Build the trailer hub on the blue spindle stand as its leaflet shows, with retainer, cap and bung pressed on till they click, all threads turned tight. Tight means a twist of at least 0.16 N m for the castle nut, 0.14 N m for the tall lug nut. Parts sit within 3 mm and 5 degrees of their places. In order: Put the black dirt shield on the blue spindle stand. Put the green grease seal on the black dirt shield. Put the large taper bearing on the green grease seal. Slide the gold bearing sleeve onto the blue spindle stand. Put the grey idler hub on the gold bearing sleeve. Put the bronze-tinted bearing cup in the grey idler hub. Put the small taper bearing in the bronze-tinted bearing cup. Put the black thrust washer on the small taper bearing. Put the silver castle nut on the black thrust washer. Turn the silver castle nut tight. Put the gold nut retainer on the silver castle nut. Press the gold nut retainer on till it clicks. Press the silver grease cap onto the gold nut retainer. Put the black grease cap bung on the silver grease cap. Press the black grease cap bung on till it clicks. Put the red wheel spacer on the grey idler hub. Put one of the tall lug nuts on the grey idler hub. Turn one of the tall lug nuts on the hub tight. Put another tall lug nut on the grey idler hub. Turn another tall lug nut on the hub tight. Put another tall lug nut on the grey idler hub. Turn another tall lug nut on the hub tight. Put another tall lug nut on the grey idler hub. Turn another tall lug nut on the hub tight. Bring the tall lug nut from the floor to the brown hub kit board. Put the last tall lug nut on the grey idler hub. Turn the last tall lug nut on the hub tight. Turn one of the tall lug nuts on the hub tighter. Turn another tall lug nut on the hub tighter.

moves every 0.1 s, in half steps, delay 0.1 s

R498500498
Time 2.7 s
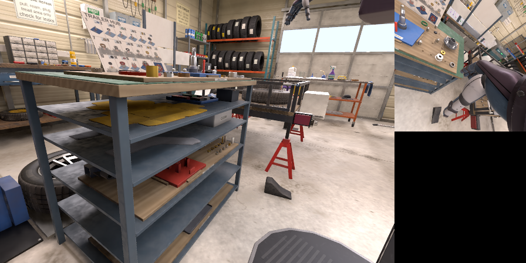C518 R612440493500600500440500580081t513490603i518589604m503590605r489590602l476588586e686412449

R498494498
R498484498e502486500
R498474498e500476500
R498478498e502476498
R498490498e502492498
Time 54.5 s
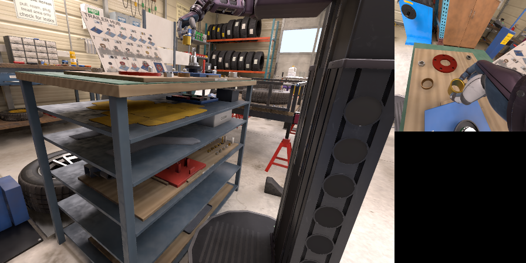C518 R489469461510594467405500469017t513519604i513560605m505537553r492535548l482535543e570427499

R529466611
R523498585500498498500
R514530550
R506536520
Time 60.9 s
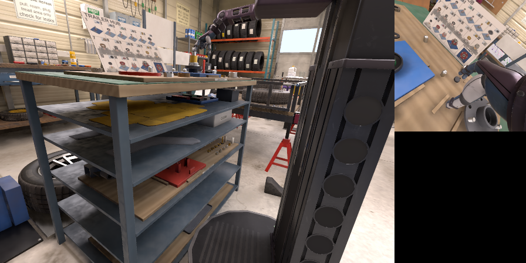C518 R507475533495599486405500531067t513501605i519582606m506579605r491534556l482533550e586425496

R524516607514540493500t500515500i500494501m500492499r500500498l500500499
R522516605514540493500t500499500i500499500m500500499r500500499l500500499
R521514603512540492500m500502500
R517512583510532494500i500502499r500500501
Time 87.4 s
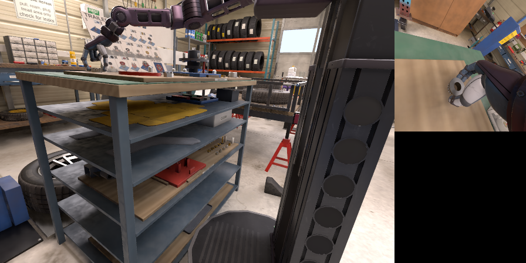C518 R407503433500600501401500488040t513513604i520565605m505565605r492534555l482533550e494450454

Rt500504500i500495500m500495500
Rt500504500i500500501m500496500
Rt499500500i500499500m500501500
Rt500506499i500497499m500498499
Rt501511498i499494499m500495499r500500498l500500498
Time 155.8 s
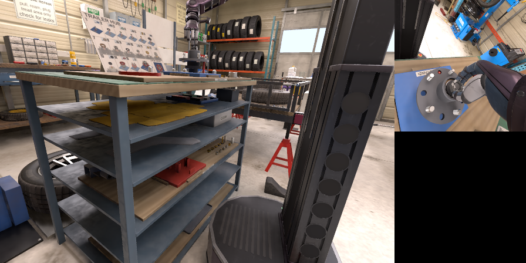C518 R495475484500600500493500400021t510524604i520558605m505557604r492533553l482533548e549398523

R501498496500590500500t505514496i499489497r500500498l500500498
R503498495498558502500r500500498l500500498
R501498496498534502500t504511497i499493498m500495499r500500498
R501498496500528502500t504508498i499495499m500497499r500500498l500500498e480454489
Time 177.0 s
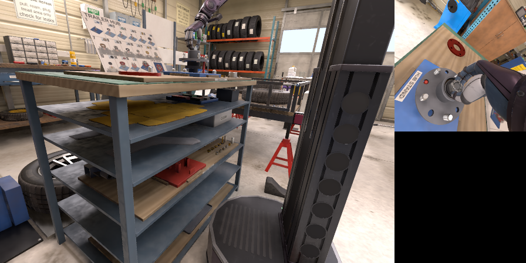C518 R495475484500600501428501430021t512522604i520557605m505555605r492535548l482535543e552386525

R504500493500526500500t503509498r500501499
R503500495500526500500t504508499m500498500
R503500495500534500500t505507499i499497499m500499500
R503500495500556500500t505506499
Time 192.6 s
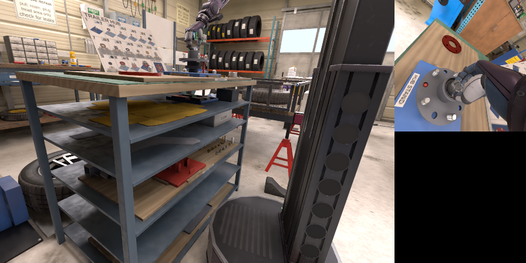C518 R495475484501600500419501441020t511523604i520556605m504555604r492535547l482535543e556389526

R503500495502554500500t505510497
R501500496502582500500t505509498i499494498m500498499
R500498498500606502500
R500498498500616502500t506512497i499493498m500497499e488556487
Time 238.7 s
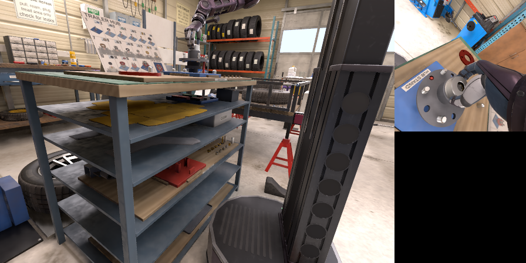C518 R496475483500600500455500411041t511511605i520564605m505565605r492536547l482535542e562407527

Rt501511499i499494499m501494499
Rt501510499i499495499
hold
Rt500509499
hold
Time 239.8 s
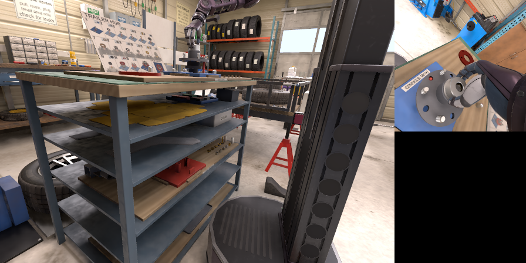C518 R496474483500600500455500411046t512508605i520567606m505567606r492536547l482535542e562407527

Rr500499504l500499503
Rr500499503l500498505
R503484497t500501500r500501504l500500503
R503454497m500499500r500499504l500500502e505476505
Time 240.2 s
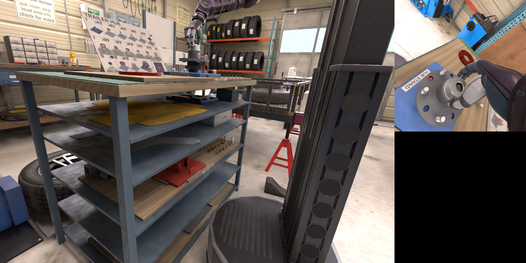C518 R496474483500600500455500411057t512504605i521574606m505574606r492535551l482534546e562407527

R497440512500506500500t500505500i499491500m500495500r500499504l501499503e514468509
R492452539500520500500e522470511
R488484563500532500500t500504500i500497500m500495500e529490508
R485512577500538500500t500504500i500497500m500495500e529502506
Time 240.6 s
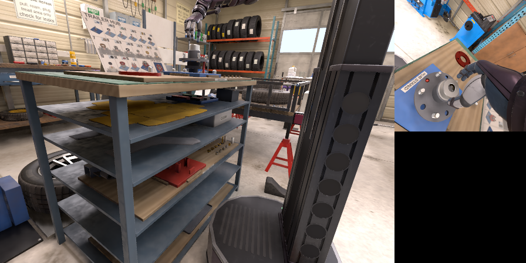C518 R495466486500600500451500413048t512508605i520567606m505570606r492534555l482532550e564402528

R485532581500540500500t500504500m500495500e522510503
R482542582500540500500t500504500e514512501
R483542580502540500500t501509499i500495499m500494499r500500499l500501499e508514500
R485544581502538500500t500502500i500500499m500500499r499500500e504514499
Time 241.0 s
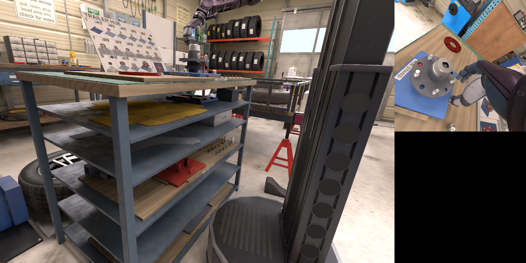C518 R492470501500600499430499428040t513512605i520565606m505565606r492534556l482532550e568403529

R485544581502540500500i500501500e498514498
R485542581502540500500
R483542580502540500500l500500501
R483542578502540500500t500499500r501500500
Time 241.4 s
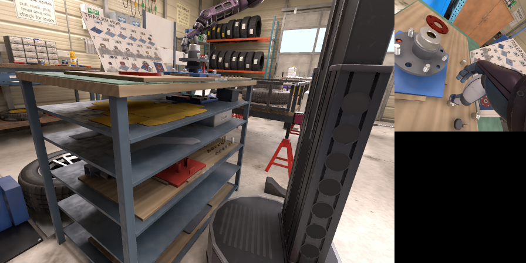C518 R489478517500600500414500448037t513515605i520564605m505565605r491534555l482533550e568406528

R483544578502540500500
R483544578500540500500
R486540575500536500500
R487532561502530502500
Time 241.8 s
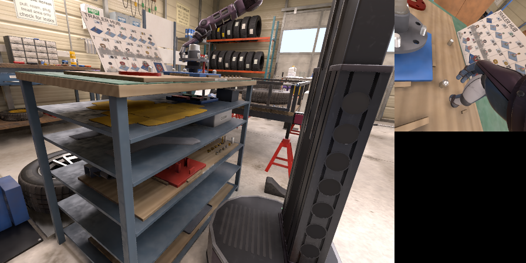C518 R486487532500600500404500472038t513514605i520565606m505565605r492534555l482533550e564411526

R492520539502520502500
R496510518502510500500
R499502504
hold
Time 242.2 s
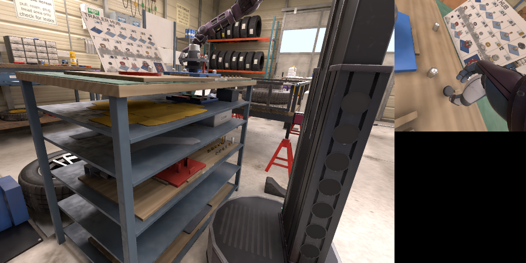C518 R484492541500600499401500487038t513514605i520565606m505565605r492534555l482533550e561416524

hold
R496522499
R492544500502502500500
R492560498
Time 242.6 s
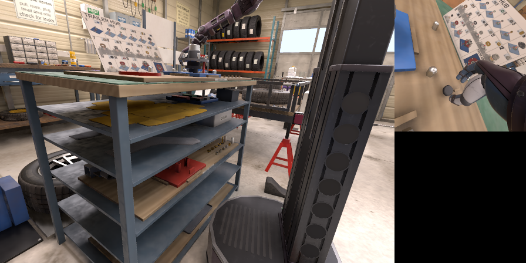C518 R484494542500600500401500487038t513514605i520565606m505565605r492534555l482533550e558419522

R497554497
R501536496
hold
hold
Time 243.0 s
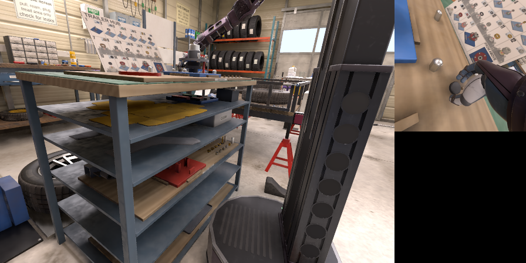C518 R483503542500600500401500488038t513514605i520565606m505565605r492534555l482533550e555424518

Rt500505500i500494500m500496501
hold
Rt500505500i500494500m500495500
Rt500505500i500494500m500494500
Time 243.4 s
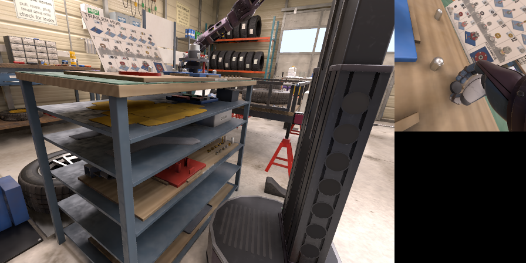C518 R483503542500600501401500488031t513517605i520560606m505562606r492534555l482533550e555425518

Rt500504500i500494500m500494500
Rt500500499i500498500m500495500
Rm500494500
Rm500494500
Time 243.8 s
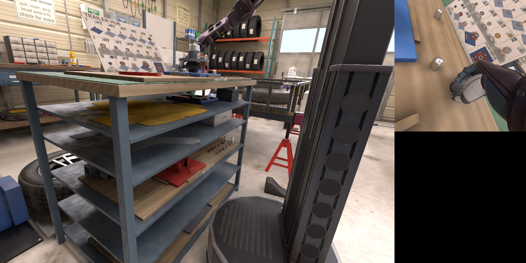C518 R483503542500600501401500488024t512519605i520556606m505556606r492534555l482533550e555425518

Rt500502500i500497499m500499499
Rt500508499i499495498m500499498r500500499l500500499
Rt501512498i499493498m500497498r500500498l500500498
Rt501514497m500495498r500500497l501500498
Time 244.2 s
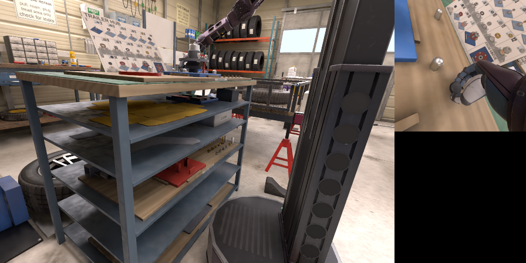C518 R483503542500600501401500488023t512518604i520555605m505553605r492534555l482533550e555425518

Rt501509498i500495499m500497499l501500498
Rr500500498l501500498
Ri499494499r500500498l500500498
Rr500500498l500500498
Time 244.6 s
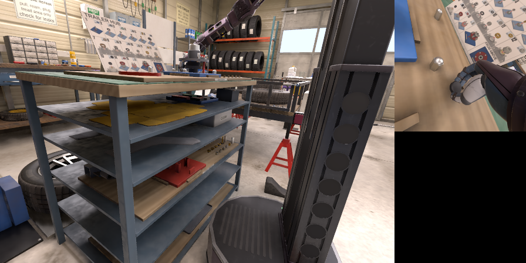C518 R483503542500600501401500488022t512520604i521555605m505553605r492533552l483533548e555425518

hold
Rr500500498l500500498
R502484492
R504458480e522458529
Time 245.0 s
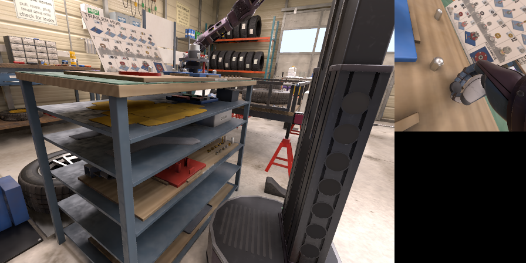C518 R483503542500600501401500488022t512520604i520555606m505553605r492533550l482533545e555425518

R508438461r499501499l500501499e536430543
R514430434
R519434410t502510498i499493498m500496499l500501499
R522436400t502511498r500501499
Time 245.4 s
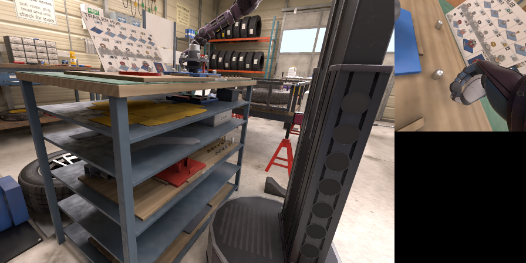C518 R484494536500600501401500488022t512520604i520555606m505553605r492534549l482534544e560414525

R522436398498500500500t502512497m500495498l500501499
R522436398r500501499
R522436400r500501499
R519436402500502500500r500501499
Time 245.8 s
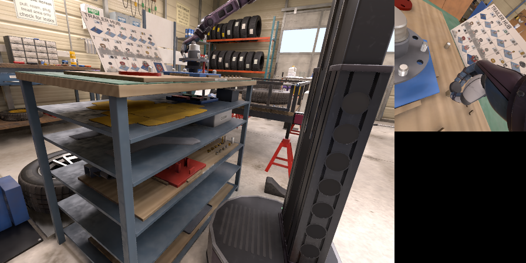C518 R488482518500600501401500488021t513520604i520555606m506553605r492535548l482535543e565401529

R519436404
R519438402
R519440402
R519442402
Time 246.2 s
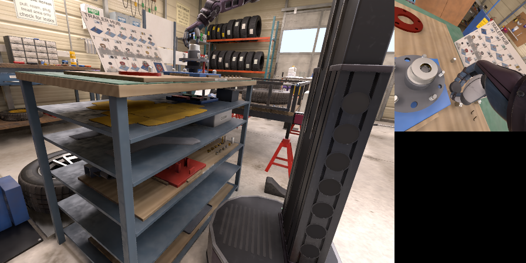C518 R492470500500600501401500489021t513520604i520555606m506553605r492536547l482535543e570399530

R516466417e477496495
R510506443e477506495
R506532471
R503526488t500510498m499497499
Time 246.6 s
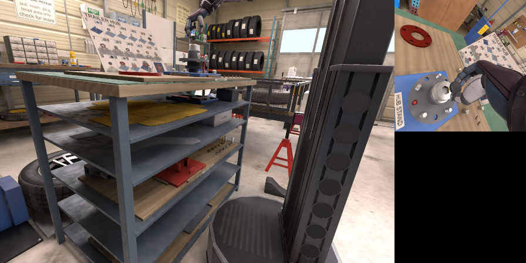C518 R495464484500600501401500489021t513520604i520555606m506553605r492536547l482535543e566399529

Rt500508498i499494498m499498499
hold
hold
R500500500
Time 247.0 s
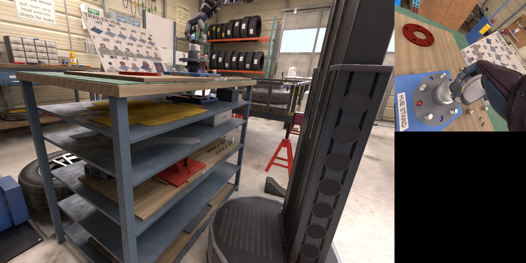C518 R495467483500600500401500489022t512519604i520554605m505553605r492536547l482535543e565400529

R502502502
R502510500
R502518498t501507499i499496499m500498500
R501516496t500502500i500499500m500499500
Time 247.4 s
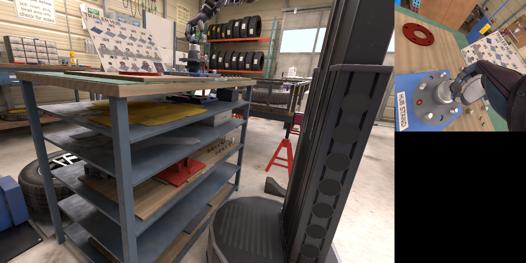C518 R495468484500600500401500489022t512519604i520554605m505553605r492536547l482535543e566401529

R500508498t500499500i500501500m500501500
Rt500497500i500503500m500503500
Rt500496500i500506500m500505500
R500502498t500496500i500505500
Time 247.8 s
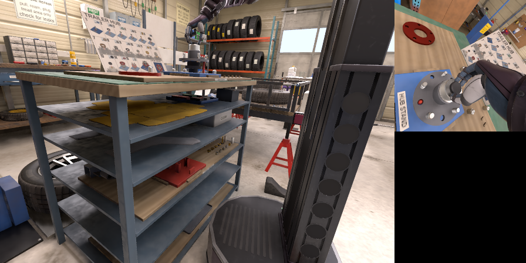C518 R495470484500600500401500489026t512517604i520555605m505555605r492536547l482535543e565402528

Rt500499500i500505500m500504500
Rt500502500
Ri501504501m500503500
hold
Ri501504501
Rm500499500
hold
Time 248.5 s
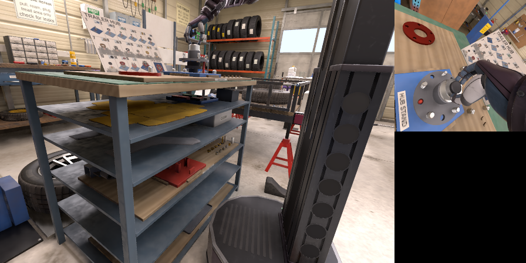C518 R495470484500600500401500489030t512517604i520559605m505559605r492536547l482535543e565402528

Ri500505501
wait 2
R498488498i501505501
R501476496t501506500i500497500m501495500r500498509l501497507
R501476496t501512500i500491499m501491500
Ri500492499m500496500
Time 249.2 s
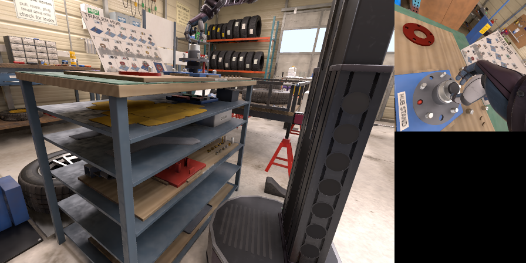C518 R495467484500600500401500489025t512520604i520560606m505556605r492534551l482533546e566401529

Rt500504500i500494500m500495500l500500502
Rt500503500i500496500
Rt500500499i499500500m500499500
Rt500506498i499498499m500498499r500500498l500501499
Rt500501500i500499500m500499500r500500499l500501500
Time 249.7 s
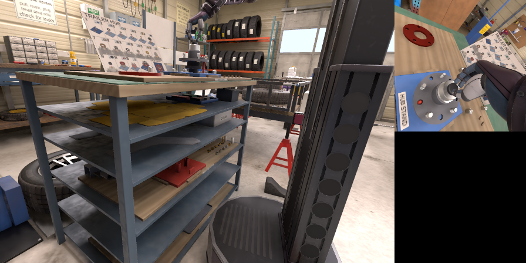C518 R495466483500600501401500489010t513528604i520552605m505550605r492534556l482533550e566400529

Rt500504499i500496499m500497499r500500499l500500499
Rt500504499r500500497l500500498
Rm500498499
R500506498i500499500l501500498
R500512498t500496502i500502501m500501501r500500503l500500502
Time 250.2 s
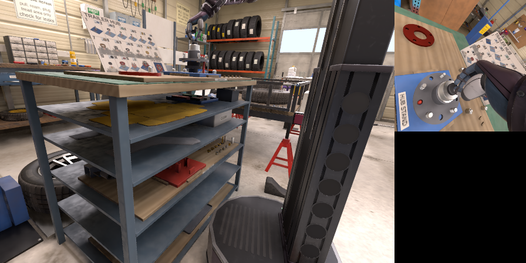C518 R495466483500600500401500489002t513534602i520548604m505547604r492534552l482533548e566400529

R500516498t500500501i500500501m500499500r500500502l500500501
R500518498t500502500r500501499l500501499
R500526498i500499500r500500498
R500530498t500501500r500500498
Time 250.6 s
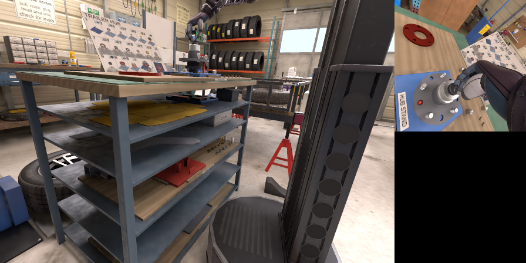C518 R495467483499600501401499489001t513534603i519547605m506547604r492534553l482533548e566401529

R500530500t501500500i500501500m500501500r500500498l500500498
R500528500t501499501m500502501l500500499
R500512500t501498501r500501500
R500496500r500500501l500500501
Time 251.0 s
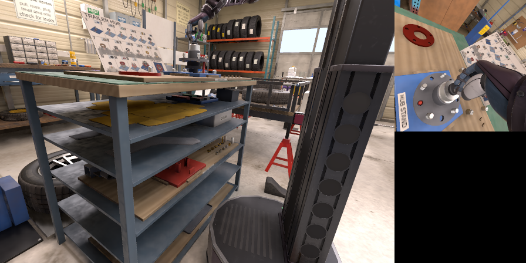C518 R495468483498600500401499489000t512534603i519547604m505547604r492534551l482534546e566401529

R500494500t501494501i501504501m500504501
Rt500488501i501510501m500510501r500500502l501499502
Rt500486501i501513501m500513501r500500502l501499503
R501496496t500488501m500510500
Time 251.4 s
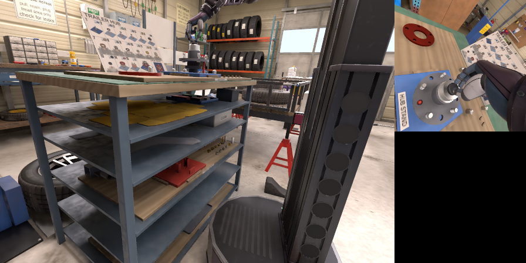C518 R495467484500600500401500489011t513528604i520552605m505552605r492534552l482534547e566401529

Ri500505500r500500502
Rt500497500l500500501
hold
R500502498r500500501
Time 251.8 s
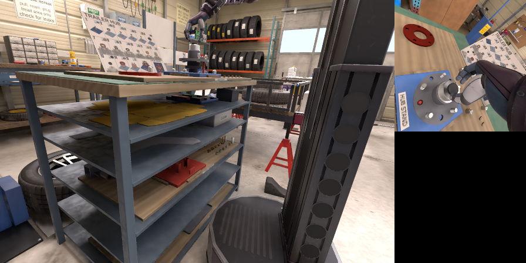C518 R495467483500600500401500489032t513517605i520561605m506561605r492534554l483533550e566401529

R500512498
R500522498t500505500i500495500m500495500
R500520498i500498500m500498500
Ri500496500m500496500
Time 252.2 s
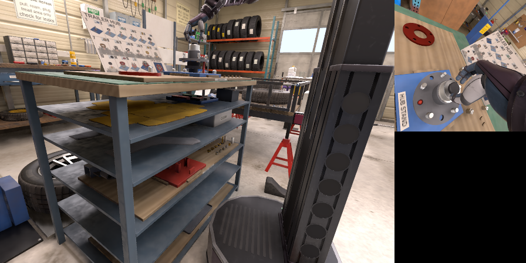C518 R495469484500600501401500489030t513518604i520560605m506560605r492534555l482533550e566402529

Ri500499500m500499500
Rt501507498i499498499m500498499r500500498l500500498
hold
Rt501508498i500496499m500497499r500500498
R498498498r500500498l501500498
R498494498r500500498
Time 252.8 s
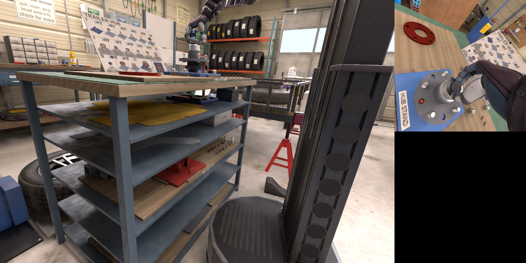C518 R496470484500600500401500489023t513521604i520557605m505556604r492534553l482533548e566402528

R498492498r500500498l500500498
R499490496r499500498l500500498
Rr499500498
Rr500501498l500501499
